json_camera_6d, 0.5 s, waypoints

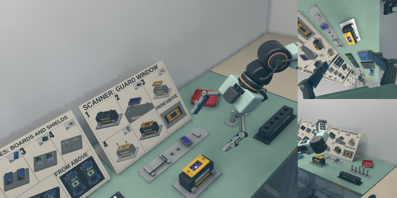R 180 97 792, -48 73 49, 49 68 -54, 138. Camera 793, -16 -80 -57
{"arm": {"position": [0.180, 0.097, 0.792], "rotation": [0.731, 0.018, 0.682, 0.488, 0.684, -0.541], "gripper": 0.138}}

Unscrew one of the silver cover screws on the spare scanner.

{"arm": {"position": [0.179, 0.105, 0.801], "rotation": [0.771, -0.013, 0.636, 0.484, 0.661, -0.574], "gripper": 0.098}}
